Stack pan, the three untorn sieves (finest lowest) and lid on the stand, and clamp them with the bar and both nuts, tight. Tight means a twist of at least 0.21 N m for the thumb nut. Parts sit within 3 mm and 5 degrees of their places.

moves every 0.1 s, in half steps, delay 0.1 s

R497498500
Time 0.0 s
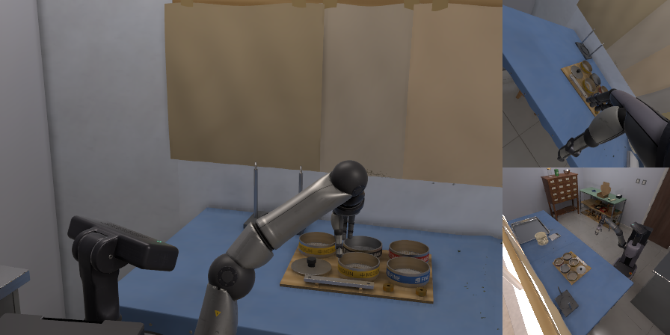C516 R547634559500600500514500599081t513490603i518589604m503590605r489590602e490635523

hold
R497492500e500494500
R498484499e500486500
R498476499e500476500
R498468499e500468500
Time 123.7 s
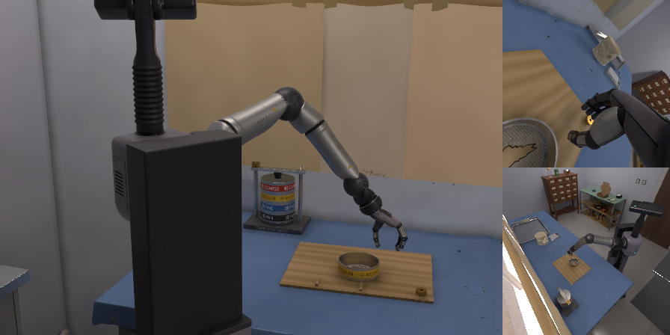C516 R597675656500600500598500480041t512513604i518566605m503566605r490566602e524576662

R519506472500508500500
R519506472500508500500e511528502
R521504473501506498500e508526499
R524510466503508500500e506540502
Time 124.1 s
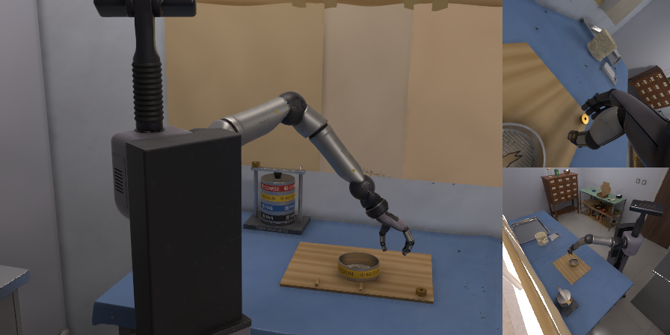C516 R601677651500600499597500474041t512513604i518566605m503566605r490566602e526580661

R541512443503514500500e513560501
R559522419503520500500e520596499
R570532410501518498500e525616487
R564542418501512498500e525616471
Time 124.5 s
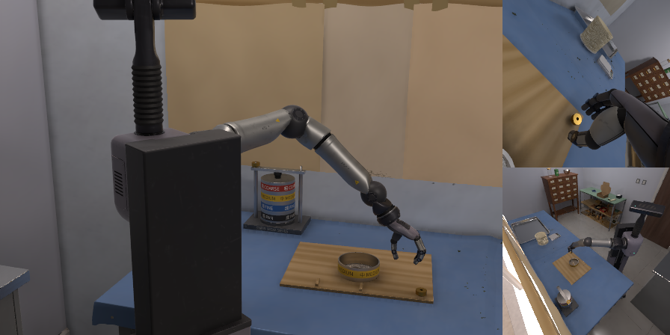C516 R608680642499600499594500467041t512513604i518566605m503566605r490566602e528588661

R541550443e520592467
R521552470501504498500e515566468
R506542487
R500528494
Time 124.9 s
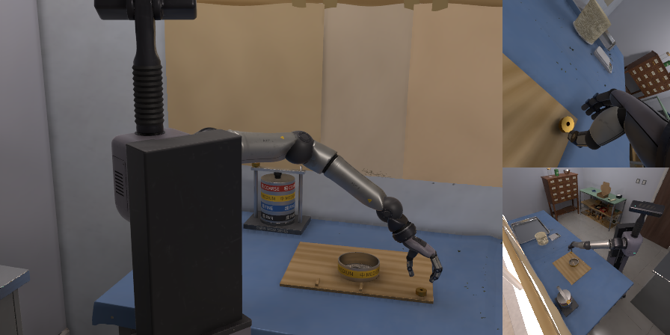C516 R616689633499600500593500463041t512513604i518566605m503566605r490566602e532606656

hold
R497504500
hold
hold
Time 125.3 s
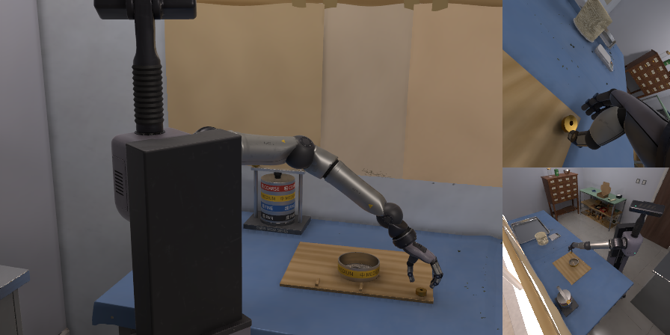C516 R616691633500600500593500462041t512513604i518566605m503566605r490566602e532607655

hold
hold
hold
R496498502
R495498503
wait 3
R497506500
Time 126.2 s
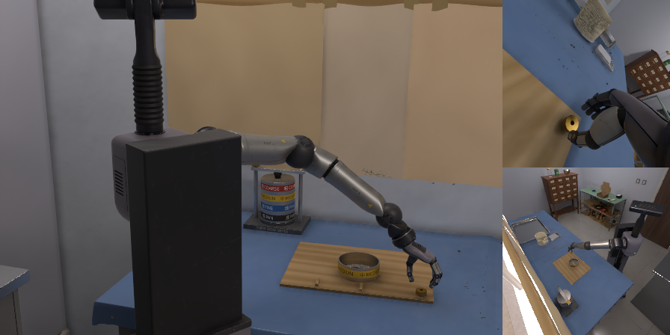C516 R616691633500600500593500462041t512513604i518566605m503566605r490566602e532607655

R497516500
R496526499498498499500
R497530500
R497528500
